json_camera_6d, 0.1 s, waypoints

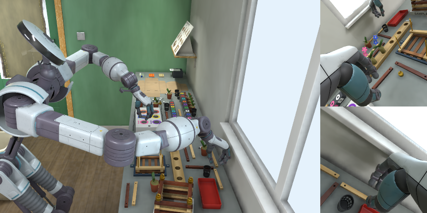R 294 283 1416, -4 91 42, 100 1 6, 27, tips 22 34 153, 34 81 155, 9 81 154. L -105 63 1751, -3 91 42, -92 -19 34, 27, tips 21 -34 153, 34 -82 155, 9 -81 155. Base. Camera 976, 3 -91 -42
{"right": {"position": [0.294, 0.283, 1.416], "rotation": [-0.046, -0.418, 0.907, 0.998, 0.015, 0.058], "gripper": 0.027, "thumb": [0.022, 0.034, 0.153], "index": [0.034, 0.081, 0.155], "middle": [0.009, 0.081, 0.154]}, "left": {"position": [-0.105, 0.063, 1.751], "rotation": [-0.390, 0.377, -0.840, -0.920, -0.194, 0.341], "gripper": 0.027, "thumb": [0.021, -0.034, 0.153], "index": [0.034, -0.082, 0.155], "middle": [0.009, -0.081, 0.155]}, "base": [0.000, 0.000, 0.000]}

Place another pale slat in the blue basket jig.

{"right": {"position": [0.314, 0.340, 1.444], "rotation": [-0.054, -0.420, 0.906, 0.998, 0.005, 0.062], "gripper": 0.026, "thumb": [0.021, 0.035, 0.153], "index": [0.033, 0.081, 0.155], "middle": [0.009, 0.081, 0.154]}, "left": {"position": [-0.105, 0.064, 1.750], "rotation": [-0.401, 0.373, -0.836, -0.916, -0.193, 0.353], "gripper": 0.027, "thumb": [0.021, -0.034, 0.153], "index": [0.034, -0.082, 0.155], "middle": [0.009, -0.081, 0.155]}, "base": [0.000, 0.000, 0.001]}
